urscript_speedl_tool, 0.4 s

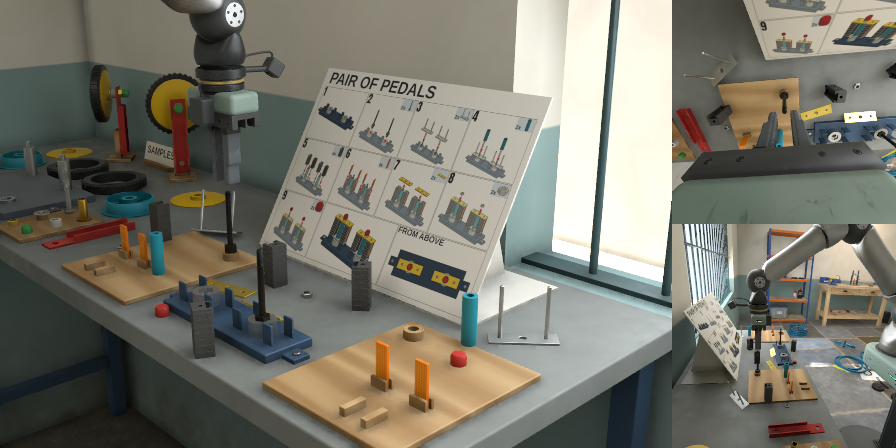R -162 298 1182, 0 100 0, 66 0 -75, 18. Camera 1196, 0 30 95, 100 1 0

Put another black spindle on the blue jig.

speedl(in_tool([-0.001, 0.001, 0.060, -0.01, 0.02, 0.00]), a=5)
rq_move(185)
